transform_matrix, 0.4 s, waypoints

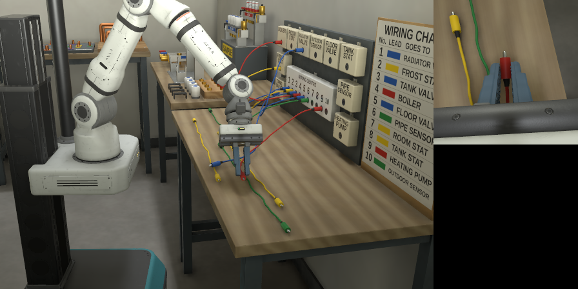R 511 -345 56, 3 -57 -82, -100 -7 1, 12. Base. Camera 417 -1463 526, 2 94 -33, 100 -2 0
matrix: 0.059 -0.998 0.035 0.511 -0.820 -0.069 -0.568 -0.345 0.569 0.005 -0.822 0.056; gripper: 0.012
base: 0.000 0.000 0.000

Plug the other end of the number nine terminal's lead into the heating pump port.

matrix: 0.395 -0.877 0.274 0.567 -0.719 -0.481 -0.501 -0.298 0.571 0.001 -0.821 0.114; gripper: 0.000
